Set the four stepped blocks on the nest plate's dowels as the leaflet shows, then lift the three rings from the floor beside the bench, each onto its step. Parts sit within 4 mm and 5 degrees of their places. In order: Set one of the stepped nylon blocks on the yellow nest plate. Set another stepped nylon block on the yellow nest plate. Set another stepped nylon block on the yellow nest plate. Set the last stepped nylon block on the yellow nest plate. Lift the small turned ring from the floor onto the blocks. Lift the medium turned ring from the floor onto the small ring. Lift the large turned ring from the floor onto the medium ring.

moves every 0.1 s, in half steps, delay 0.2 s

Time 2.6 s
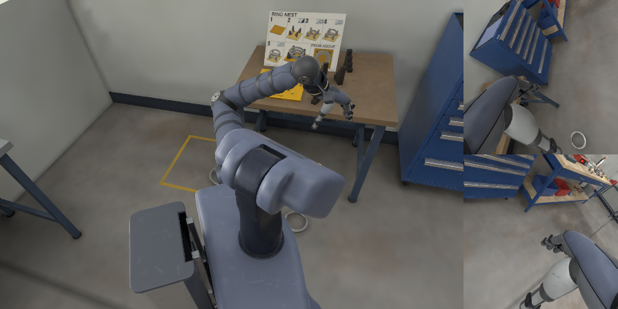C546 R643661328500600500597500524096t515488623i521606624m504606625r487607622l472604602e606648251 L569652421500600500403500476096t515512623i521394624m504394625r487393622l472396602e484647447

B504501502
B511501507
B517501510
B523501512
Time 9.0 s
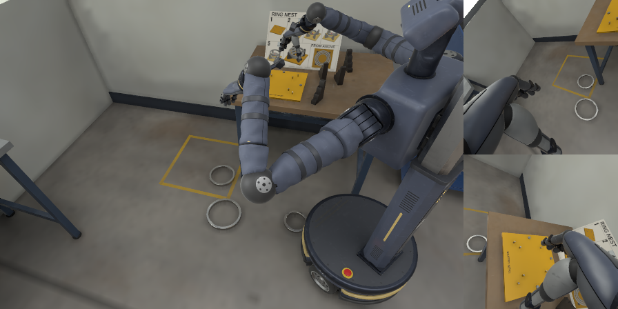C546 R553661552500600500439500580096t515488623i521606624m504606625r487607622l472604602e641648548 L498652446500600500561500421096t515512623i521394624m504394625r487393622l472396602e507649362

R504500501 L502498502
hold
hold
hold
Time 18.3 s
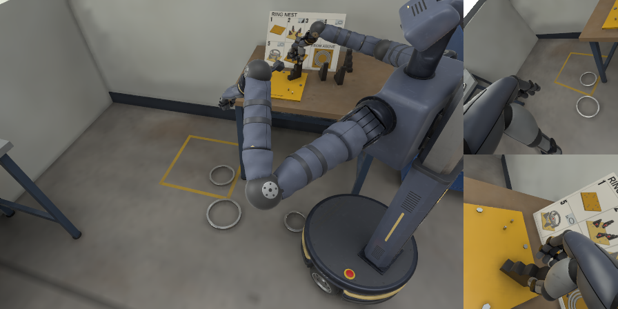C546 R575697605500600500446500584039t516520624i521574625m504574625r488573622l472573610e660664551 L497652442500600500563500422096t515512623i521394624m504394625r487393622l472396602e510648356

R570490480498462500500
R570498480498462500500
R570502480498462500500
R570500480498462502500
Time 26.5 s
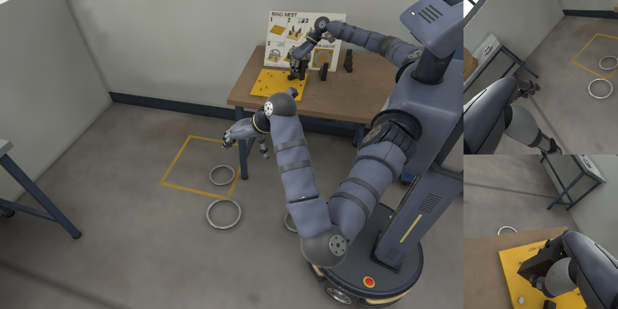C546 R571696571501600500409500459020t515528624i521564626m504563625r488562622l472560609e662664553 L502652398500600500582500443096t515512623i521394624m504394625r487393622l472396602e538648319

R489534494
R498518498
hold
hold
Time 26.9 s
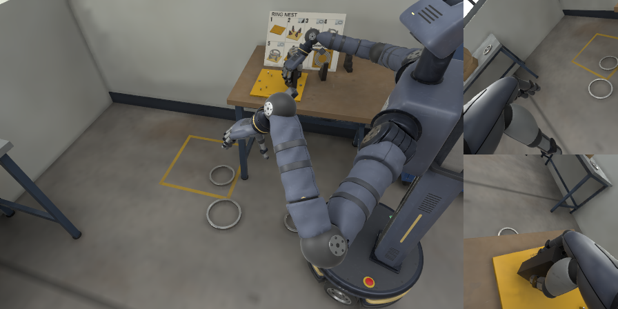C546 R563707568500600500410500456020t514528624i521563626m504563625r487563622l472560609e656669552 L501652398500600500582500443096t515512623i521394624m504394625r487393622l472396602e538648319

R500498500
R500500500500498500500
R498502500500496500500
R498506502500494500500
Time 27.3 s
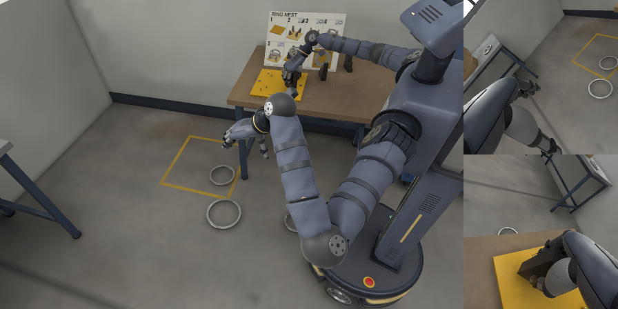C546 R563708568500600500410500456020t514528624i521563626m504563625r487563622l472560609e656669552 L501652398500600500582500443096t515512623i521394624m504394625r487393622l472396602e538648319

R498508502500494500500
R500508500500496500500
R500508500t500524492i500487496r500494498
R500508500
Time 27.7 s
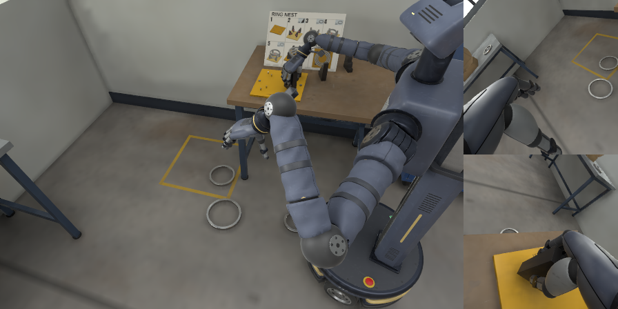C546 R563710568500600500412500452020t514528624i521563626m504563625r487563622l472560609e654670552 L501652398500600500582500443096t515512623i521394624m504394625r487393622l472396602e538648319

R500508500
R500508500
R500508500
R500508500
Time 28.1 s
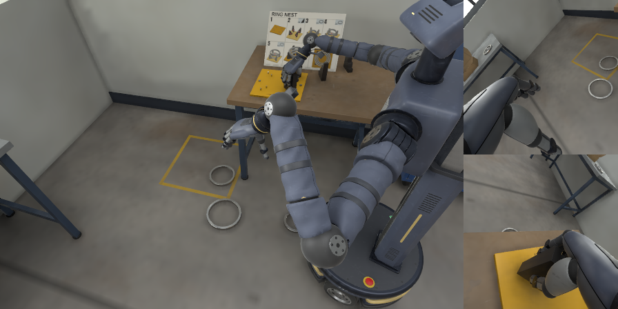C546 R563712569500600500412500452020t514528624i521563626m504563625r487562622l472560609e654670551 L502652398500600500582500443096t515512623i521394624m504394625r487393622l472396602e538648319

R500510500
R500510498
hold
R502502500
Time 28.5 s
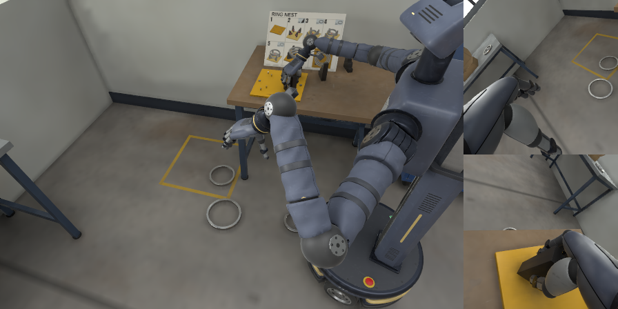C546 R563714568500600500412500452020t514528624i521563626m504563625r487562622l472560609e654671551 L502652398500600500582500443096t515512623i521394624m504394625r487393622l472396602e538648319

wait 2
Rt500515496i499492498m500497499r501497499
R500498500t500503500i500499500m500499500r500499500
R500484500t500499500i500501500m500501500r500501500l500501500
R500466500t500498500i500502500m500503500r500503500l500503500
R500436500t500497500i500504500m500504500r500504500l500505500e498472510
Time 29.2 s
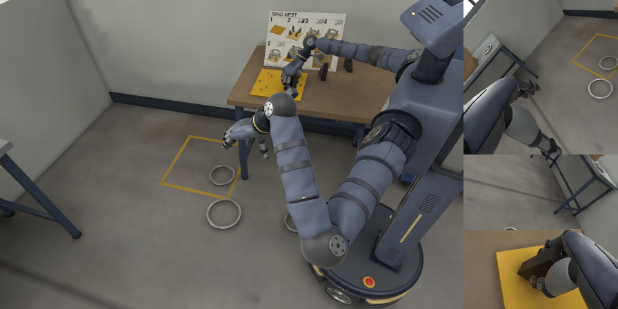C546 R563714568500600500412500452022t514526625i521564626m503564625r487563622l472560609e654671551 L502652398500600500582500443096t515512623i521394624m504394625r487393622l472396602e538648319

R502416500t500495500i500507500m500506500r500508500l500509500e498466512
R509406505500502500500t500488500i500514500m500513500r500510500l499516500e500462512
R522410516498506500500t501490500r501510499l500513500
R549440536498514500500t501494500i500507500r500509499l501510500
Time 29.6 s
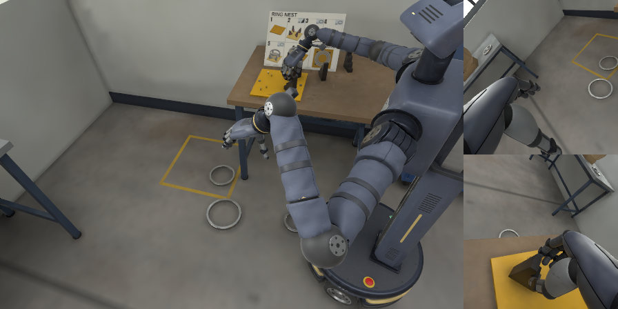C546 R563699569500600500412500452032t514522625i521570626m503569625r487569622l472568609e654666553 L502652398500600500582500443096t515512623i521394624m504394625r487393622l472396602e538648319

R575474552500522500500l501505500
R588494560500526500500m501501500r500503500
R590498560500526498500
R586500560500526498500
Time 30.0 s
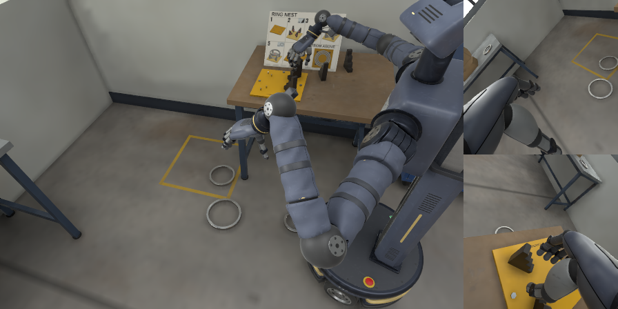C546 R575688577499600500407500463050t515514625i521580626m503579625r487579621l473581609e662660554 L501652398500600500582500443096t515512623i521394624m504394625r487393622l472396602e538648319

R586500560500526500500
R588500560500526500500
R588500560500526500500
R579508555500524500500
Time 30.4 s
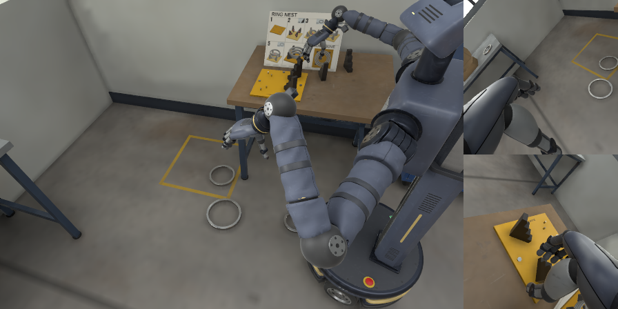C546 R592688589500600500402500480050t515514625i521580626m504580625r487580622l473581609e678656552 L501652398500600500582500443096t515512623i521394624m504394625r487393622l472396602e538648319

R564516544500520500500
R540526527500512498500
R517530511
R504520503
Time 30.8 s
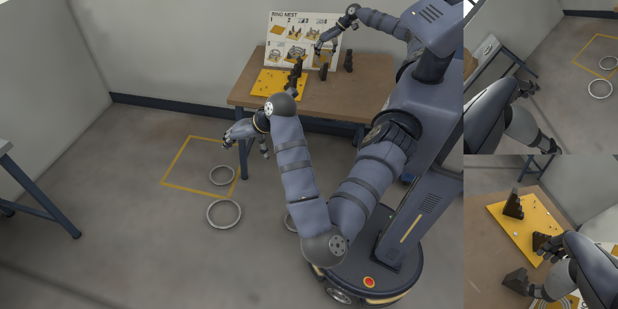C546 R609690600500600500400500498050t515514625i521580626m504580625r487580622l473581609e689651549 L502652398500600500582500443096t515512623i521394624m504394625r487393622l472396602e538648319

hold
hold
hold
hold
R498516500
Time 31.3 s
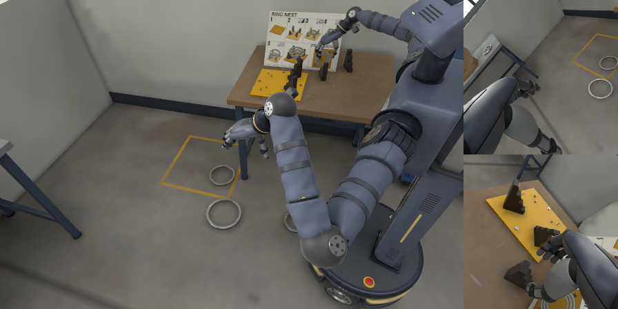C546 R611694602501600500400501499050t515514625i521580626m504580625r487580622l473581609e690651549 L502652398500600500582500443096t515512623i521394624m504394625r487393622l472396602e538648319

R498532498
R500552498500502502500
R500564500e505504497
R500570500
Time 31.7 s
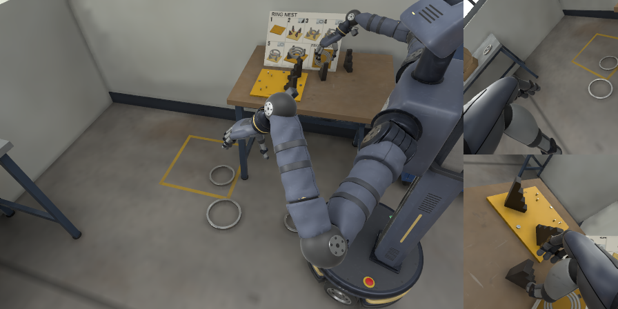C546 R611699602500600500400500500050t515514625i521580626m504580625r488580622l473581609e690651549 L502652398500600500582500443096t515512623i521394624m504394625r487393622l472396602e538648319

R500566500500500500500
R500554498
R500534500
R500516500
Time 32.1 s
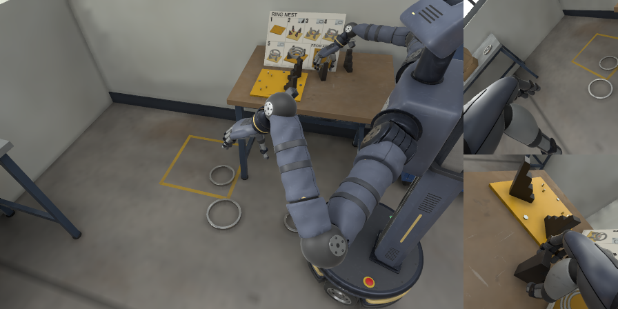C546 R611712602500600500400500500050t515514625i521580626m504580625r488580622l473581609e689654548 L502652398500600500582500443096t515512623i521394624m504394625r487393622l472396602e538648319

hold
hold
hold
R500500500t500509500i500491500m500491500r500492500l500492500
R500502500t500513500i500487500m500488500r500488500l500488500
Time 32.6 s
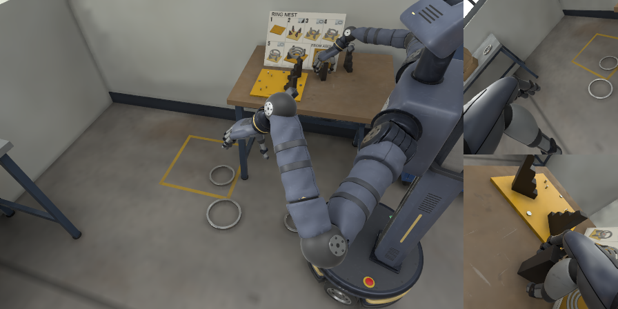C546 R611717602500600500400500500050t515514625i521580626m504580625r488580622l473581609e689656548 L502652398500600500582500443096t515512623i521394624m504394625r487393622l472396602e538648319

Rt500513500i500485500m500488500r500488500l500489500
Rt500512499i500492499m500488499r500488500l500488500
Rt500504500i500493499m500494500r500495500l500495500
Rt500500499i500496499m500499500r500494500l500494500
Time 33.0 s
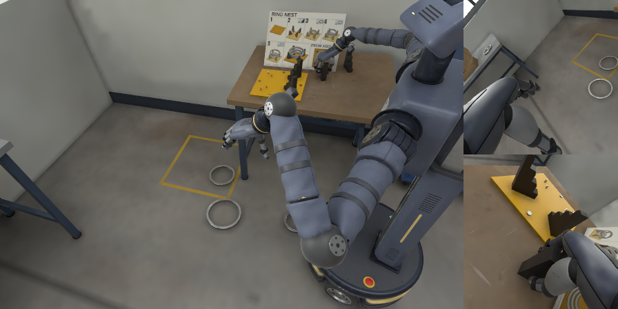C546 R611717602500600500400500500028t515525625i521568626m504569626r487569622l472571609e689656548 L502652398500600500582500443096t515512623i521394624m504394625r487393622l472396602e538648319

Rt501514496i499490498m500498499r500498499l500496500
R500496500t503528490i499485495m500495497r500497499l500496500
R500480500t504537485i499481493m500492496r500496499
R500458500t503534486
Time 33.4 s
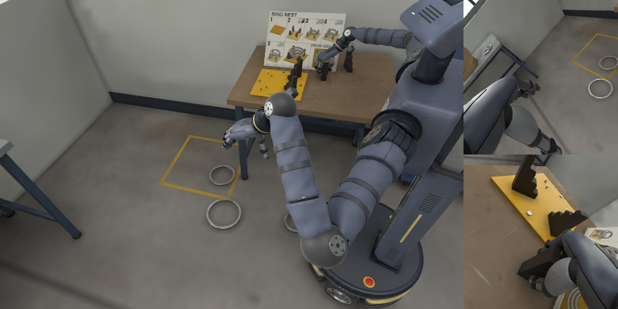C546 R611717602500600500400500500022t515527624i521564626m504564625r487563622l472562609e689656548 L502652398500600500582500443096t515512623i521394624m504394625r487393622l472396602e538648319

R500434498i499479492m500491496r501496499l500499500
R496414499500502500500t502531488i499480493m500491497r501495498
R486402496500506500500t502529488i499481493m500492497l500499500
R471400493500510500500t502528490i499482494m501493498r500496499
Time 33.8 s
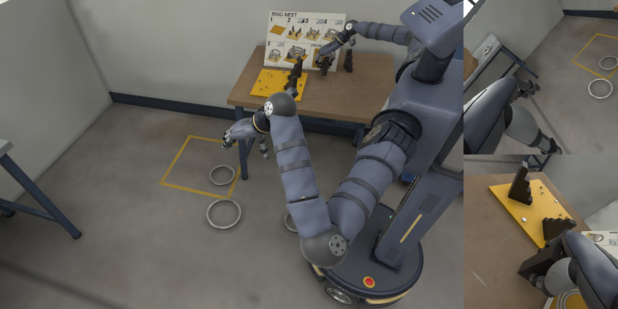C546 R611707601500600500400500500020t516529624i521564626m504564625r487563622l472560609e690653548 L502652398500600500582500443096t515512623i521394624m504394625r487393622l472396602e538648319

R447412488500518500500t501526491i499483495m501494498r500497499
R426428482500526500500t501524492i499484495
R410452478500532500500t500522493m500494498
R402470477500536500500t500521493i499485495m500495498
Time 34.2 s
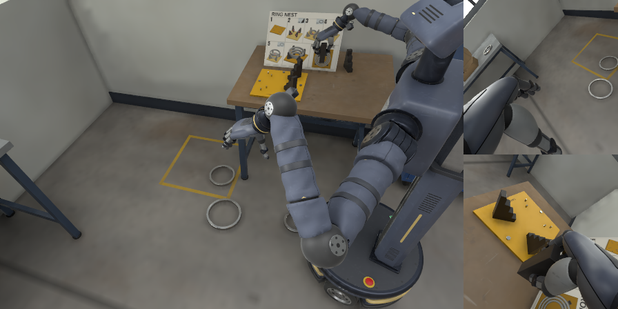C546 R603687600500600500401500511020t516529624i521564626m504564625r487563622l472560609e688651550 L502652398500600500582500443096t515512623i521394624m504394625r487393622l472396602e538648319

R398486476500538500500t500520493i500486495r501498499
R398494476500538500500t500520494i500487496e425514515
R399500474500538500500
R399498474500538500500t500524492i499486495
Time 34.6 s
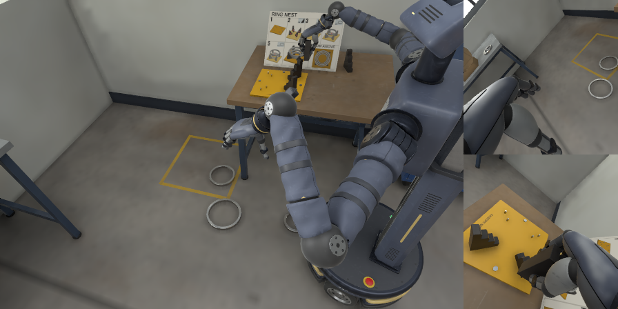C546 R581681595500600500407500537020t516528624i521564626m504564625r488563622l472560609e674655553 L502652398500600500583500443096t515512623i521394624m504394625r487393622l472396602e538648319

R397500474500538500500m500495498
R396500476502538500500
R398502476502538500500t501524492r500497499
R398506476502538500500
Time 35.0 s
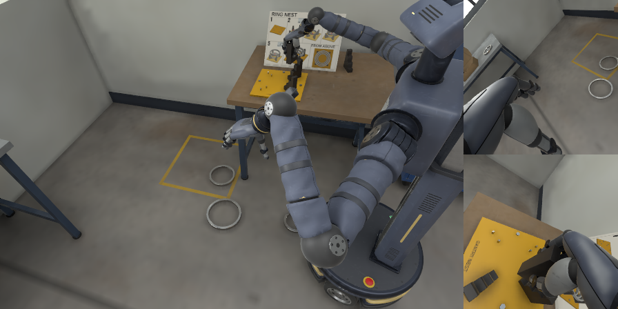C546 R559681589500600499422501562020t515528624i521563626m504564625r488564622l472560609e654658555 L502652398500600500583500443096t515512623i521394624m504394625r487393622l472396602e538648319

R400516476500538500500
R405532475500536500500t502525491i499485495
R418558479500530500500
R436576484502524500500
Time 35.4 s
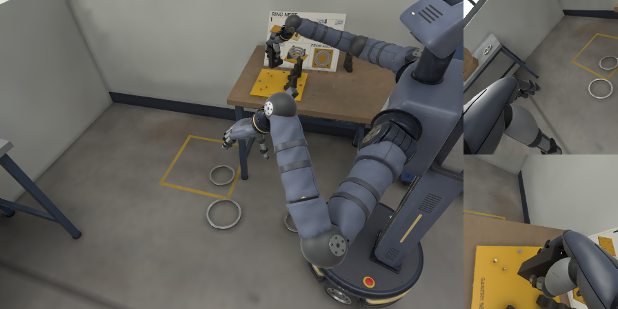C546 R537683584500600499442501582020t515528624i521563626m504564625r488564622l472560609e630658551 L502652398500600500583500443096t515512623i521394624m504394625r487393622l472396602e538648319

R465588493502514500500e466526474
R486584498500506500500e488526486
R500568500
R502546498
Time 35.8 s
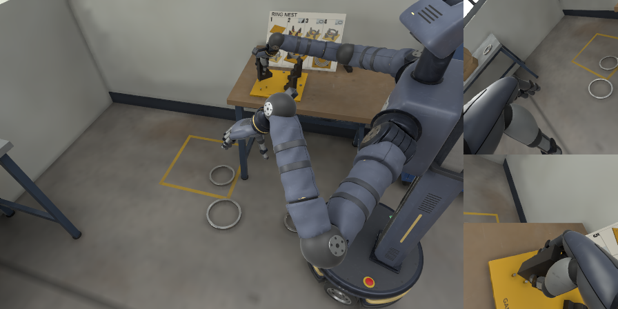C546 R525699582500600500455500589020t515528624i521564626m504564625r488564622l472560609e615662543 L501653398500600500582500443096t515512623i521394624m504394625r487393622l472396602e538648319

R502522500
hold
hold
hold
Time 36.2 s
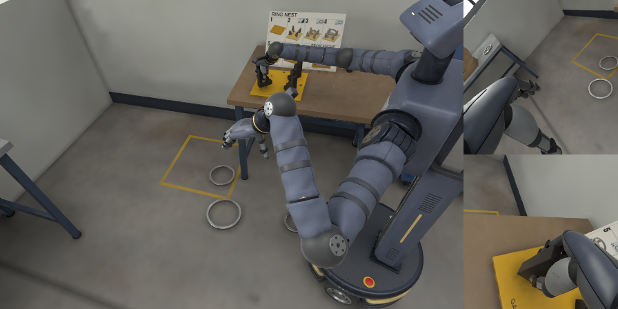C546 R525708582500600500456500590020t515528624i521564626m504564625r488564622l472560609e615666542 L501652398500600500583500443096t515512623i521394624m504394625r487393622l472396602e538648319

R502502500500498500500
R502506500500496500500
R502508500500494500500
R500508500
R500508500500496500500
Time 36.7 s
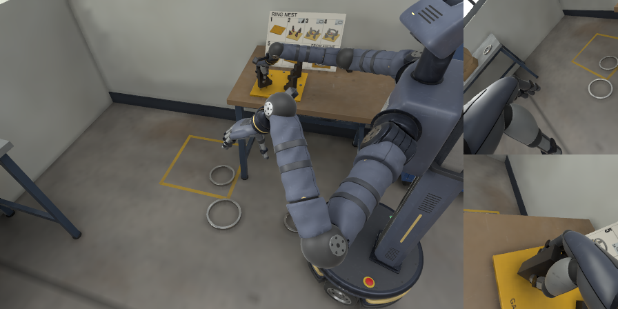C546 R525709582500600500454500589020t515528624i521564626m504564625r488564622l472560609e615666542 L501652398500600500582500443096t515512623i521394624m504394625r487393622l472396602e538648319

R500508500
R500508500
R500508500
R500508500
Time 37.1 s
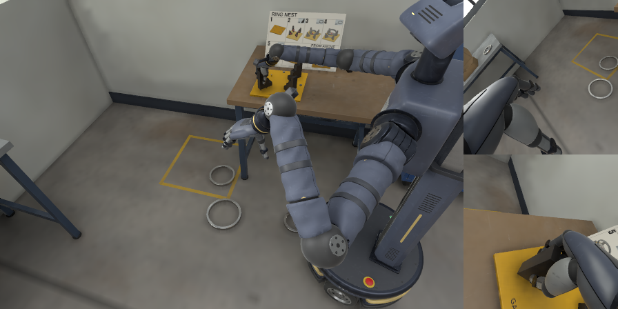C546 R525711582500600500452500588020t515528624i521564626m504564625r488564622l472560609e616667542 L501652398500600500582500443096t515512623i521394624m504394625r487393622l472396602e538648319

R500508500
R500508500
R500510500
R500508500
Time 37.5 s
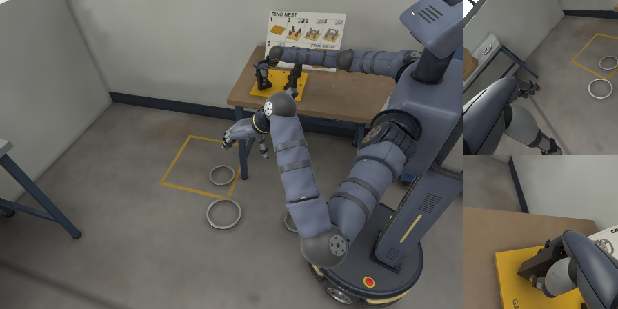C546 R525713582500600500452500588020t515528624i521564626m504564625r488564622l472560609e616668541 L501652398500600500582500443096t515512623i521394624m504394625r487393622l472396602e538648319

R502504498
hold
hold
R500502500t501522493i500486496
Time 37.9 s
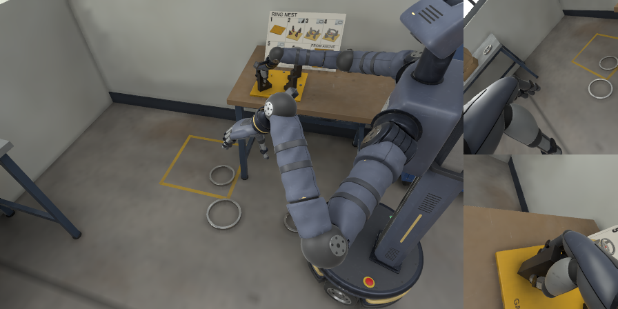C546 R525714582500600500452500588020t515528624i521564626m504564625r488564622l472560609e616669541 L502652398500600500582500443096t515512623i521394624m504394625r487393622l472396602e538648319

R500498500t500510497i500494498m500497499r500499500
R500484500t500499500i500501500m500501500r500501500
R502466502t500498500i499502500m500502500r500502500l500502500
R508440503500504502500t500498500i500503500m500503500r500503500l500504500
R519422507499510504500t500497500i500504500m500504500r500504500l500505500
R542426515497520506500t500492500i500509500m500509500r500509500l499515500
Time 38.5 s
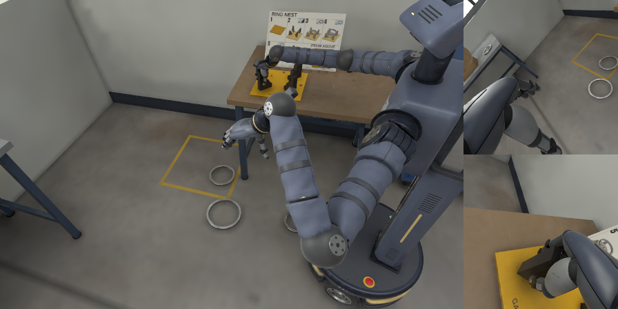C546 R525711582500600500452500588024t515526624i521565626m504565625r488565622l472560609e616668542 L501652398500600500582500443096t515512623i521394624m504394625r487393622l472396602e538648319

R565440524497528508500t500489500i500513499m500512500r500511500l500516500e550482530
R577458528497532508500i500510499r500511500l500514500
R579474528496534510500l501508500
R579486526496536510500i500501500
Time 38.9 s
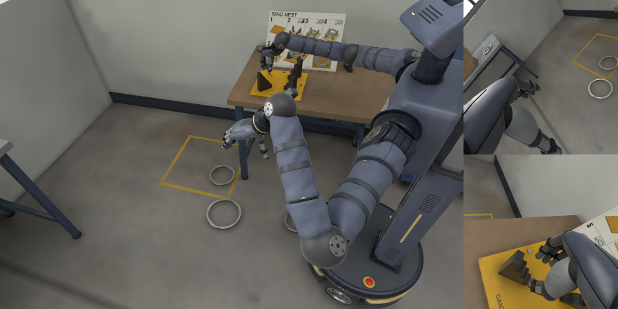C546 R533696585496600499464499593040t515519624i521574626m504574625r488574622l471574610e623663547 L501652398500600500582500443096t515512623i521394624m504394625r487393622l472396602e538648319

R579492526496536510500
R577496526498536510500
R579498526498536510500
R579496526498534510500
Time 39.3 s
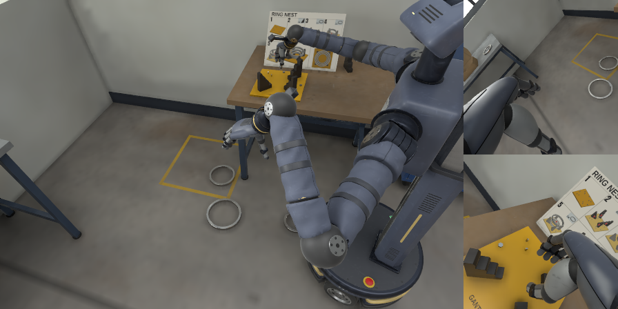C546 R550691591487599499490500600050t515514624i521580625m504579625r488580622l472582610e636664551 L502652398500600500582500443096t515512623i521394624m504394625r487393622l472396602e538648319

R577496526500534510500e557496509
R577496526503536509500e556494507
R577498526503536509500e552494504
R577496526502534510500
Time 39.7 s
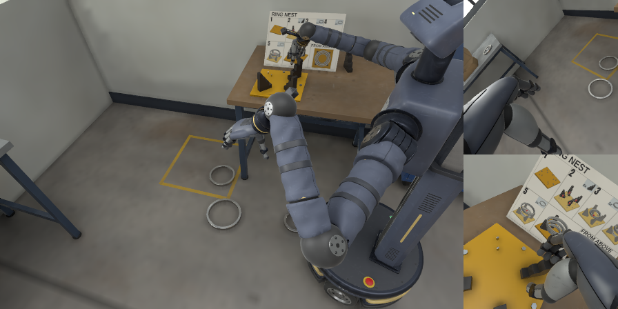C546 R567691597479598504517500599050t515514624i521579625m504579625r488580622l472582610e649665553 L502652398500600500582500443096t515512623i521394624m504394625r487393622l472396602e538648319

R577498526503534509500
R577496526503534509500
R577496524505536509500
R577496524507536509500
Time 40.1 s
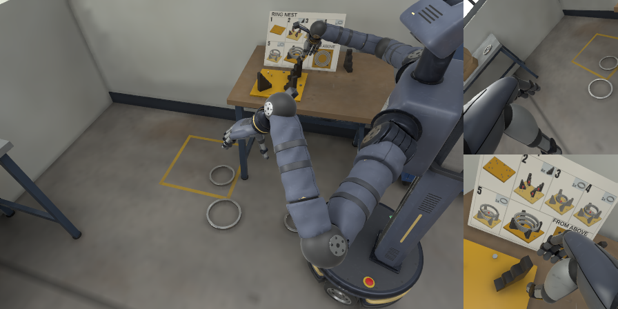C546 R584690603474596512543500591050t515514624i521579625m504579625r488580622l472582610e662664553 L502652398500600500582500443096t515512623i521394624m504394625r487393622l472396602e538648319

R575496524507534507500
R575496526505534507500
R575496526507536507500
R575498524507536507500
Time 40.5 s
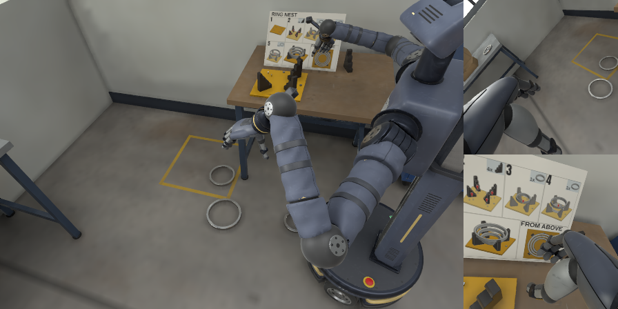C546 R599689608472594522562500578050t515514624i521579625m504579625r488580622l472582610e672662552 L502652398500600500582500443096t515512623i521394624m504394625r487393622l472396602e538648319

R575498524507536505500
R575496526509536505500
R575496526510534504500
R575498524510534504500e529474494
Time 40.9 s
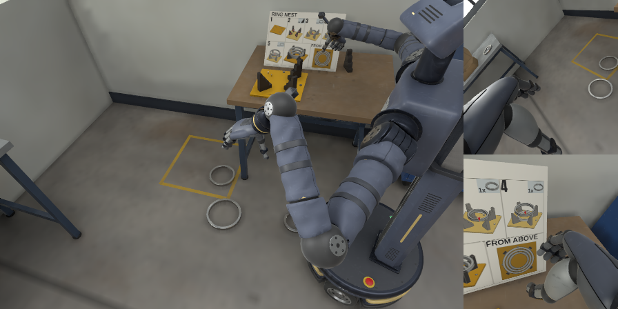C546 R615688614475591534581501559050t515514624i521579625m504579625r488580622l472582610e680659551 L502652398500600500582500443096t515512623i521394624m504394625r487393622l472396602e538648319

R573498524510536504500
R573498524510536504500
R573502525510534502500
R567508523510532502500
